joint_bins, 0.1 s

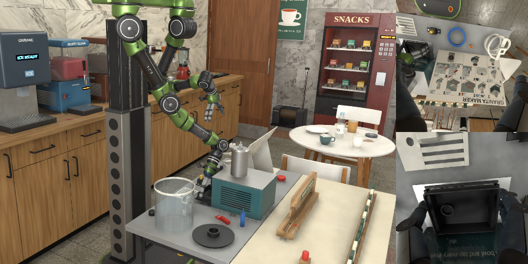R joints -42 22 33 -25 -88 -42, 383 0 793, -10 0 -100, 0 100 0, 126, tips 0 -72 145, 12 72 146, -12 72 147. L joints -3 -35 143 -41 -98 -91, 269 286 1092, 18 0 -98, -4 100 0, 126, tips 0 102 128, 12 -102 129, -12 -103 128. Torso joints 833. Base. Camera 1189 -1554 1623, -47 84 -29, 87 50 3

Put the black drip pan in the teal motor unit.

128 127 130 128 127 127 226 128 122 127 128 131 128 128 132 127 128 128 128 128 128 128 255 128 128 128 128 128 128 128 128 128 128 128 128 128
